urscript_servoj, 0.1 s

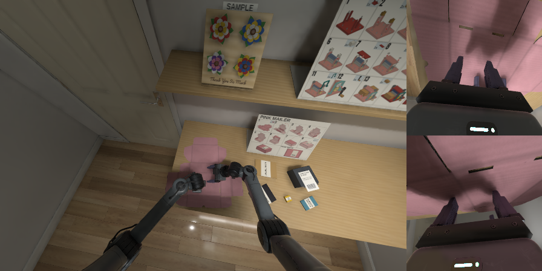R joints 9 2 -3 56 -62 -40 -33, 403 -44 21, 2 65 -76, -100 3 0, 80. L joints 2 9 -40 88 -32 -79 -19, 336 30 55, 7 -1 -100, 100 -3 8, 50. Torso joints 732. Base. Head 0 63. Camera 224 0 945, 45 0 -89, 0 -100 0
servoj([0.1584, 0.0284, -0.0569, 0.9791, -1.0841, -0.7043, -0.5783]) # right
rq_move(38) # right
servoj([0.0401, 0.1592, -0.7046, 1.5337, -0.5536, -1.3707, -0.3398]) # left
rq_move(120) # left
set_torso([0.732])
set_base([0.000, 0.000, 0.0000])
set_head([0.0011, 1.1007])

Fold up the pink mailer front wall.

servoj([0.1600, 0.0270, -0.0710, 0.9563, -1.0525, -0.7004, -0.6049]) # right
servoj([-0.0807, 0.2454, -0.6589, 1.6945, -0.5869, -1.3886, -0.3282]) # left
set_torso([0.731])
